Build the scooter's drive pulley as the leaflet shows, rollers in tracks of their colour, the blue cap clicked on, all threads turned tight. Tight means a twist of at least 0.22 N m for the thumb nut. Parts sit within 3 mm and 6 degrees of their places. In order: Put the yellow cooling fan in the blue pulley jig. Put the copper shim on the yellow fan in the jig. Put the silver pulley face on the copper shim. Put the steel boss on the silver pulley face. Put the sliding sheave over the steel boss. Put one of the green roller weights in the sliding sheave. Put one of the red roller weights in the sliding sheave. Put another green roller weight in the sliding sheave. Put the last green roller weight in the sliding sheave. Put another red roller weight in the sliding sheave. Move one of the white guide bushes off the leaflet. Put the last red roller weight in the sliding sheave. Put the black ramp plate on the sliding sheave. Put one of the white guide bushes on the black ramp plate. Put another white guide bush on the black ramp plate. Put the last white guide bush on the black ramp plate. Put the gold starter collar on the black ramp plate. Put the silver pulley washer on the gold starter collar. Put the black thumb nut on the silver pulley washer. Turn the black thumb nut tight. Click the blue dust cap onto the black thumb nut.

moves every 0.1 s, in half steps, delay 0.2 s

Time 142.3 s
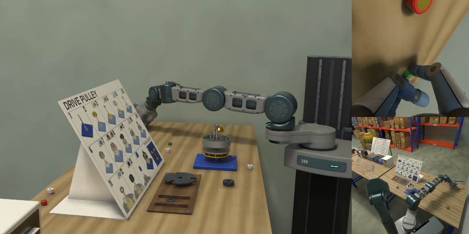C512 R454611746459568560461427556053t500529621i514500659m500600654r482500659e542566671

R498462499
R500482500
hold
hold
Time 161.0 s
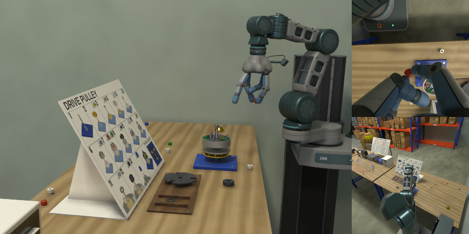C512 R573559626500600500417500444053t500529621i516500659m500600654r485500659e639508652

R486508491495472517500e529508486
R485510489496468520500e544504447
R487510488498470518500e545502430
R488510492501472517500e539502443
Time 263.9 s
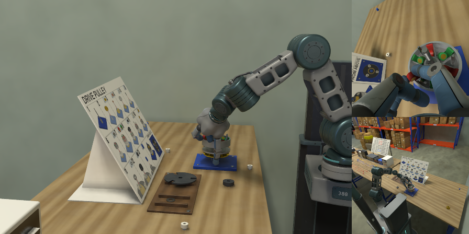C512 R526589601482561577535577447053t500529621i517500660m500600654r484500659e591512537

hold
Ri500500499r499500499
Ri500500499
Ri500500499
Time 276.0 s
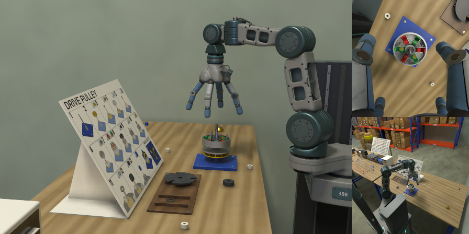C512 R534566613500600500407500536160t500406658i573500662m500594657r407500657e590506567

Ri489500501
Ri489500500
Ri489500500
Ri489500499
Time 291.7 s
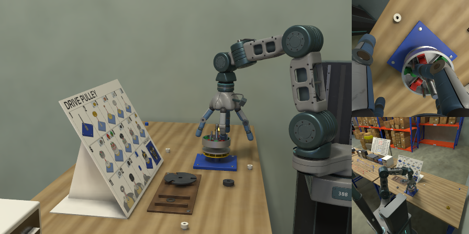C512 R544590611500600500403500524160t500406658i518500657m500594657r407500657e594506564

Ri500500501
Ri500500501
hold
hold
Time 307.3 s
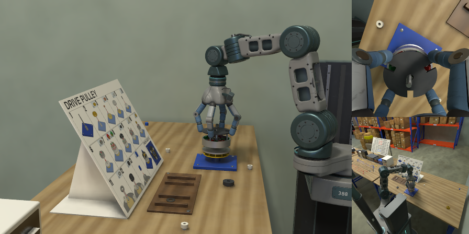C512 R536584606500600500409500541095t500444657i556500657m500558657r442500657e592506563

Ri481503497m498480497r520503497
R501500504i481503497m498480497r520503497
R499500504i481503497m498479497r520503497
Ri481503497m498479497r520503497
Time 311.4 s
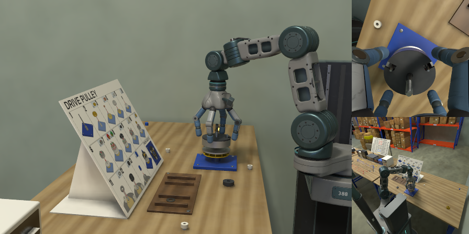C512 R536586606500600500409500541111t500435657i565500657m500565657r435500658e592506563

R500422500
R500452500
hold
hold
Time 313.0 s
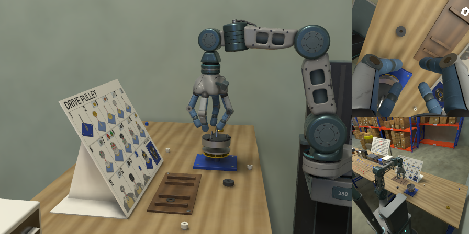C512 R525572562500600501409500541044t500470658i533500658m500533658r467500658e596506548

R472528387t500501500i498500500m500498500
R472530387t500505499i495500498m500495498r506500498
R472532387t500501500i499500500m500499500r502500500
R472534387t500504499i494500498m500494498r506500498
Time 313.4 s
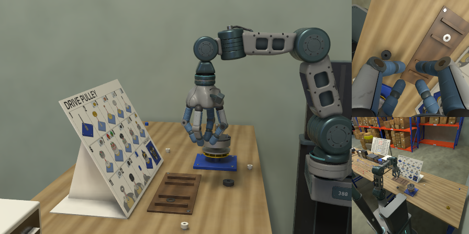C512 R519577538501600501409500541033t500474657i526500657m500526657r474500658e591508541

R472534389t500499500i500500501m500500501r499500500
R472536389t500499500r499500500
R474540389i502500501
R473544391
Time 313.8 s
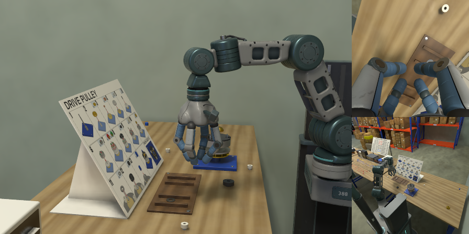C512 R513585514501600501409500541029t500476657i524500657m500524657r476500657e582514532

R473546393
R474552396
R476556402
R480554429
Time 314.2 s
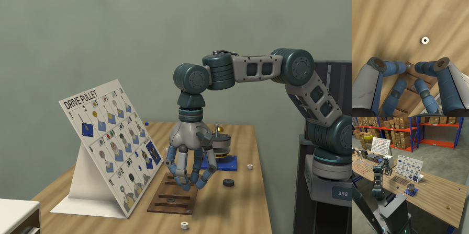C512 R508594491501600501409500541031t500475657i525500658m500525658r476500657e573525521

R486544458
R493526483
hold
hold
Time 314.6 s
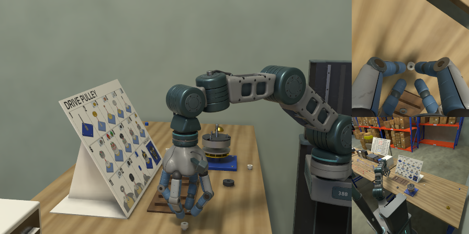C512 R505603480500600501409500541031t500475657i525500658m500525658r476500657e567533515

hold
hold
R499518502
R499536502
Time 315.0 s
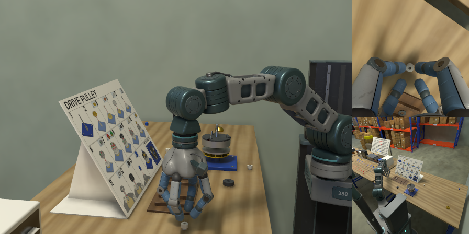C512 R505604480500600500409500541031t500475657i525500658m500525658r476500657e568533516

R500538500
R501526498
R500514500
hold
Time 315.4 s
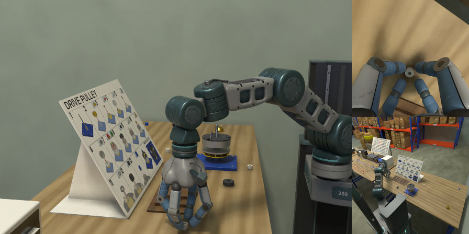C512 R505610480500600500409500541031t500475657i525500658m500525658r476500657e567534515

hold
hold
Rt500504501i495500500m500494500r504500501
hold
Rt500505500i495500500m500494500r505500500
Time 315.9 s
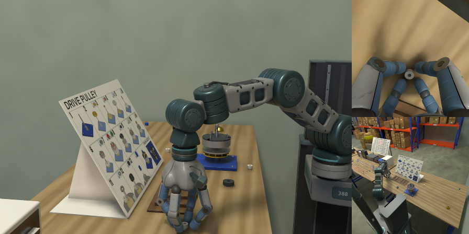C512 R505611480500600500409500541029t500476658i524500658m500524658r476500657e567534515

Rt500506500i495500500m500494500r506500500
Rt500506500i495500500m500494500r506500500
Rt500506500i495500500m500494500r506500500
Rt500501499i494500499m500499499r503500499
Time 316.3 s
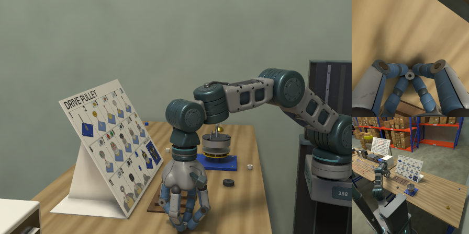C512 R505611480500600500409500541015t500483658i517500658m500517658r483500658e567534515

Rt500504498i496500498m500494497r505500497
Rt500507496i492500495m500489494r509500495
Rt500510495i488500493m500485492r514500493
R500498500
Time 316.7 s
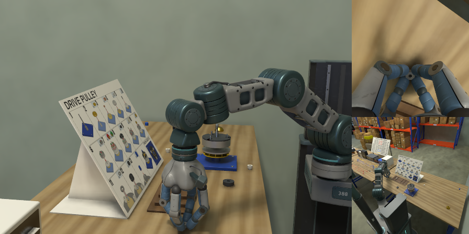C512 R505611480500600500409500541013t500484658i516500658m500516658r484500658e567534515

R500492500
R500482500m500487493r512500494
R500466500
R500458500
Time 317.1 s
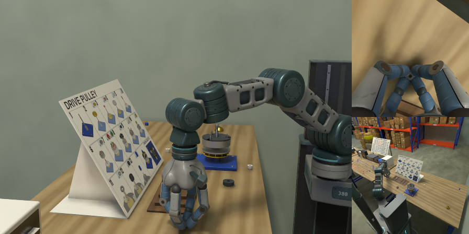C512 R505609480500600500409500541011t500484657i515500657m500515658r485500657e567534515

R500470500
R500488500
hold
hold
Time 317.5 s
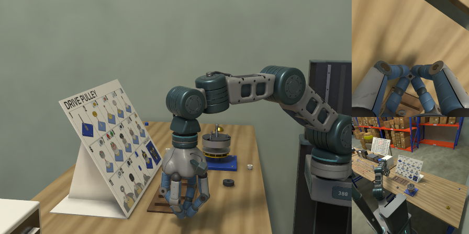C512 R505603480500600500409500541011t500484657i515500657m500515658r485500657e568532516

R505492525500498500500
R509484551500494500500
R512472581498490499500
R517468602501488498500
R519464615501486498500
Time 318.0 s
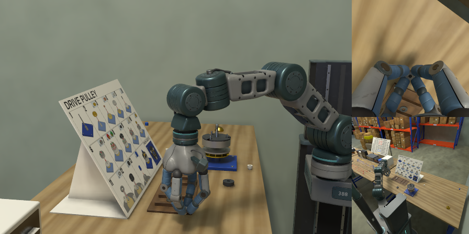C512 R506601487500600500407500538011t500484657i515500657m500515658r485500657e571526521

R520464617501484498500e541458550
R518464617501486498500e538466547
R518466617503486499500e533466548
R518466619503486499500e531468549
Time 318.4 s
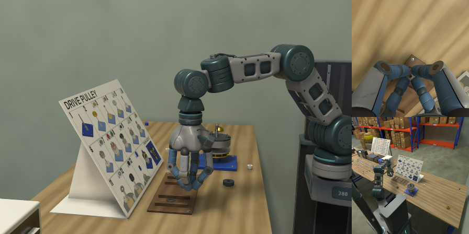C512 R510594511500600499404501528011t500484657i515500657m500515658r485500657e579516532

R520466619501486498500e529474547
R520468617501486498500
R518468619503484499500
R518470619503486499500
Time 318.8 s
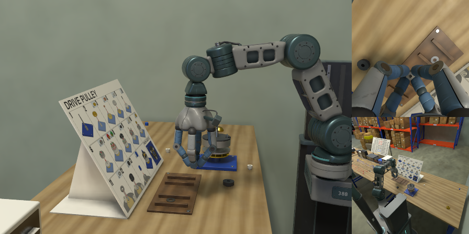C512 R515587535500600499402500518011t500484657i515500657m500515658r485500657e586510542

R518470619501486498500
R518472619500486500500
R518474619500486500500
R520478619501486498500
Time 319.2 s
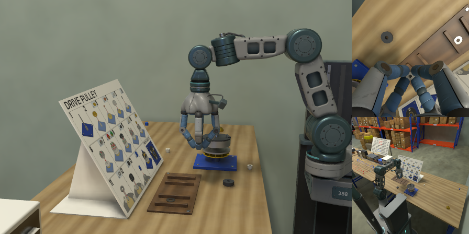C512 R519581560500600499400500508011t500484657i515500657m500515658r485500657e590507551

R518482619503486499500
R518488619503486499500
R519496613500486500500
R514510588500488500500
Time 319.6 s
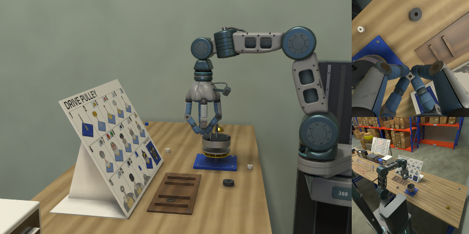C512 R523576585500600500400500497011t500484657i515500657m500515658r485500657e589507559

R509520557502492501500
R503516524
hold
hold
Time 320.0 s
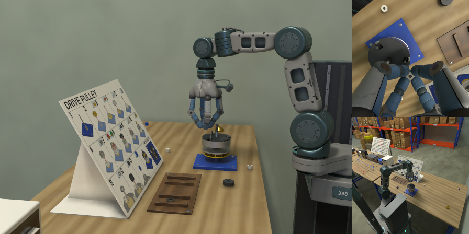C512 R526579601500600500401500489011t500484657i515500657m500515658r485500657e587507565

R501500498
hold
R503500499
R505502497
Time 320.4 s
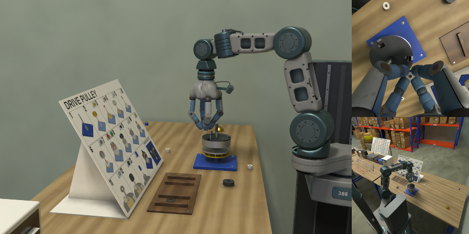C512 R526579601500600500401500490011t500484657i515500657m500515658r485500657e587507564

R509504497
R510506495
R510506495
R509506497
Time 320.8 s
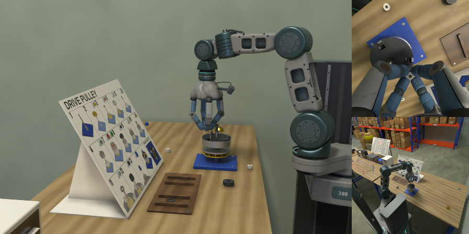C512 R527580601500600500401500490011t500484657i515500657m500515658r485500657e589506564

R511504497
R511504497
R510504495
R508506496
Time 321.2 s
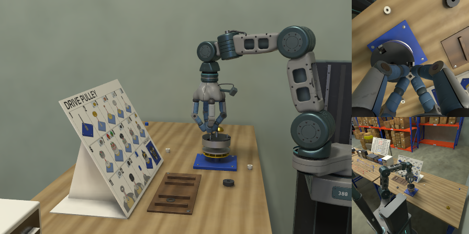C512 R529581600500600500401500490011t500484657i515500657m500515658r485500657e590506562

R503510499
R500512500
R500512500
R500512500
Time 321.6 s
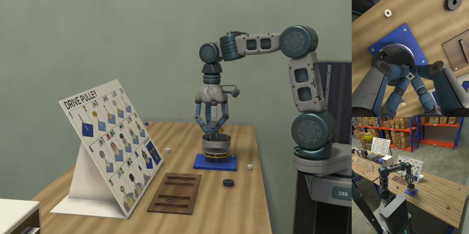C512 R530582599500600500401500490011t500484657i515500657m500515658r485500657e591506562

R500512500
R500512500t500508496r513501493
R501510498
R501510498
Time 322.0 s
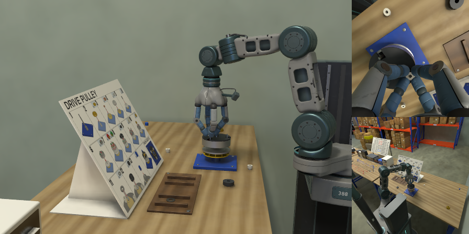C512 R530585599500600500401500490011t500484657i515500657m500515658r485500657e590506562

R500506500
hold
hold
Rt500505498i492500496m500491496r508500496
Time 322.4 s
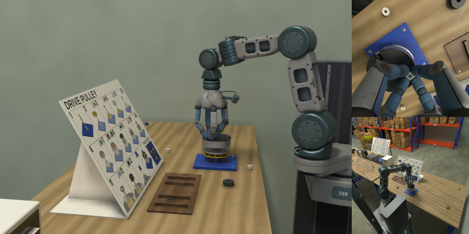C512 R530587599500600500401500490011t500484657i515500657m500515657r485500657e590506562

Rt500501499i498500499m500498499r502500499
Rt500498500i502500500m500502500r498500500
Rt500497500i504500500m500504500r497500500
Rt500494500i506500500m500507500r494500500
Rt500493500i507500500m500508500r493500500
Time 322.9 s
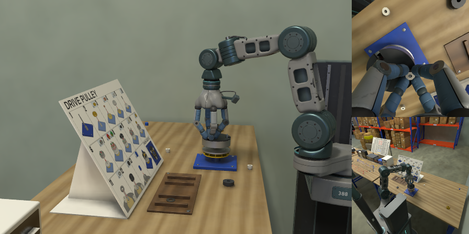C512 R530587599500600500401500490016t500482658i518500657m500517658r482500658e590506562

Rt500496500i505500500m500505500r495500500
Ri502500500
R500498500
R500494500
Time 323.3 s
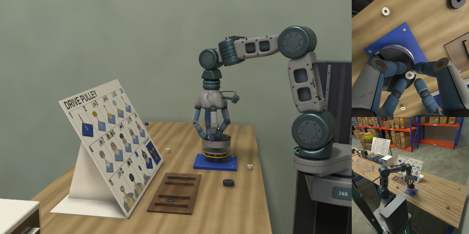C512 R530587599500600500401500490028t500476658i524500657m500524658r476500658e590506562

R500478500
R500438500
R500416500
R500442500
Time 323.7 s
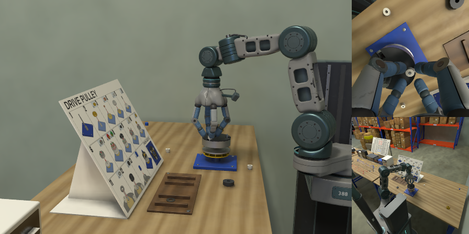C512 R530581599500600500401500490028t500476658i524500657m500524658r476500658e591506562

R500480500
hold
hold
R491486510t500499500i501500500m500501500r499500500
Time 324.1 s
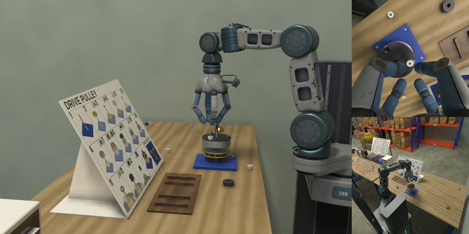C512 R530573599500600500401500489028t500476658i524500657m500524658r476500658e592506562

R478474524
R454486548
R434510570
R425532579
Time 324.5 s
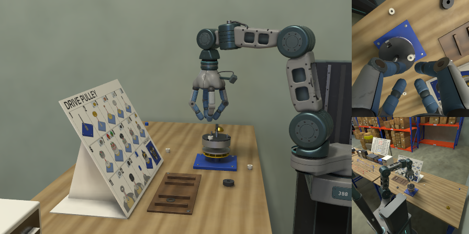C512 R526570604500600500401500490030t500475658i524500657m500525658r475500658e587507566

R428544578
R431550573
R431556573
R434564572
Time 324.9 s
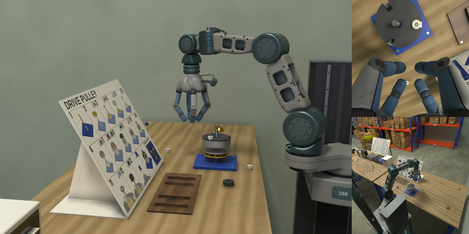C512 R511578620501600500401501490030t500475658i525500657m500525658r475500658e571514581

R437570568
R441576561
R447580555
R463570537
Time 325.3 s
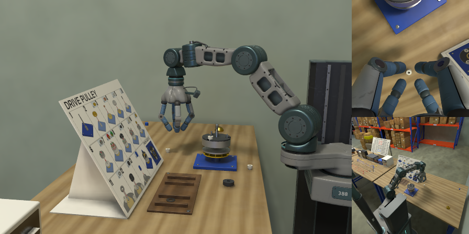C512 R498592635501600500401501490030t500475658i525500657m500525658r475500658e557525596

R481554521
R492530506
R499510502499500502500
R500500500
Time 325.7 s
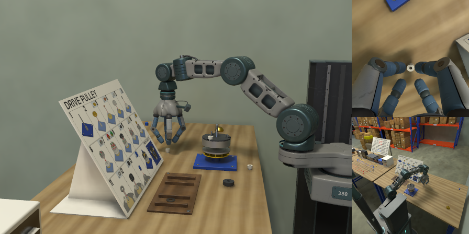C512 R492604640501600500401501490030t500475658i525500657m500525658r475500658e552532601

hold
hold
R501518498
R501536498
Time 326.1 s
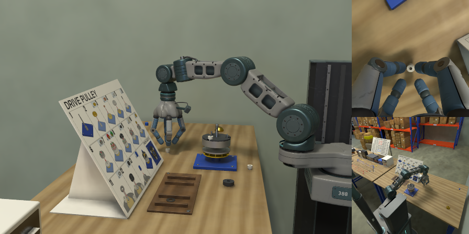C512 R492604640500600500401500489030t500475658i525500657m500525658r475500658e553532601

R501538498
R500528500
R502514501
hold
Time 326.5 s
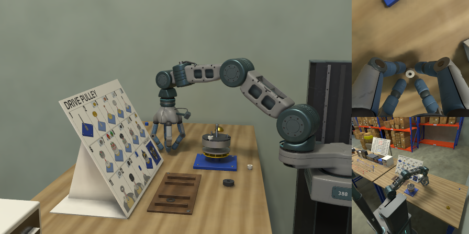C512 R492610640500600500401500489030t500475658i525500657m500525658r475500658e552533601

hold
R498498499
hold
R498498499
hold
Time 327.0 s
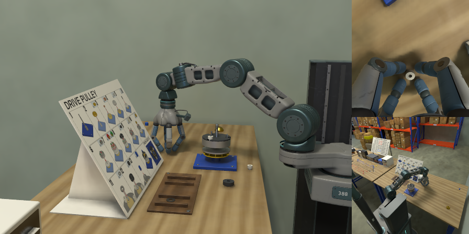C512 R492611640500600500401500489030t500475658i525500657m500525658r475500658e552534601

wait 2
Rt500505500i495500500m500494500r505500500
hold
Rt500505500i495500500m500494500r505500500
Rt500506500i495500500m500494500r506500500
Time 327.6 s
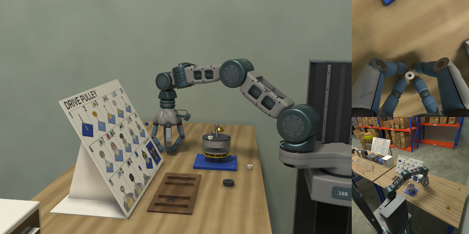C512 R492611640500600500401500489023t500479658i521500658m500521658r478500658e552534601

Rt500505500i495500500m500494500r506500500
Rt500506500i495500500m500494500r506500500
Rt500500499i495500500m500499499r501500499
Rt500504498i496500498m500494497r505500498
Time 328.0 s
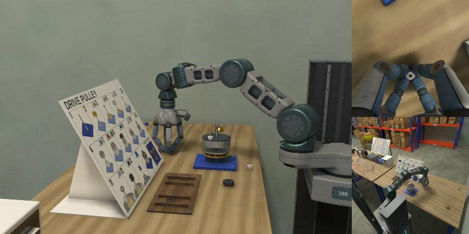C512 R492611640500600500401500489014t500484658i517500658m500517659r483500658e552534601

Rt500507496i491500495m500489494r510500495
Rt500510496i488500493m500485493r514500493
R500496500
R500488500t500508496m500486493
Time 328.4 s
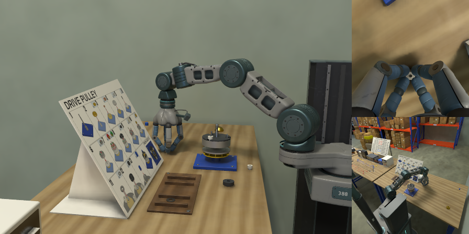C512 R492611640500600500401500489012t500485657i515500657m500516658r484500658e552534601

R500474500
R500460500
R500462500
R500480500
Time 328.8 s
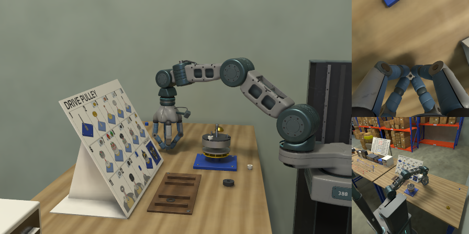C512 R492606640500600500401500489011t500485657i515500657m500515658r485500658e552532601

hold
hold
R519482491500508500500
R539464481500516500500
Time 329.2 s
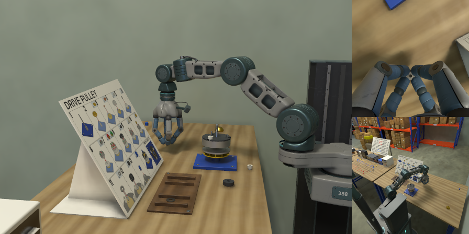C512 R492603640500600500401500489011t500485657i515500657m500515658r485500658e553532601

R565442466500524500500
R582430458500532500500
R594422454501536498500
R596424452499536497500
